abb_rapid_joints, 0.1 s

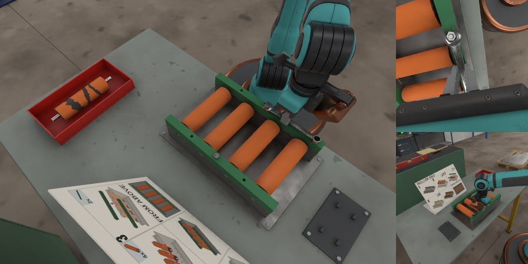R joints -43 -13 112 0 80 -58, 399 319 102, 0 0 -100, -98 -20 0, 13. Camera 784 497 650, -27 -43 -86, -83 55 -2
MoveAbsJ [-43.4,-12.7,112.4,-0.1,80.0,-58.0], vmax, fine, tool0;
g_MoveTo 12.9;

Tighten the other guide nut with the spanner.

MoveAbsJ [-42.6,-12.0,111.8,-0.1,80.1,-51.3], vmax, fine, tool0;
g_MoveTo 0.0;
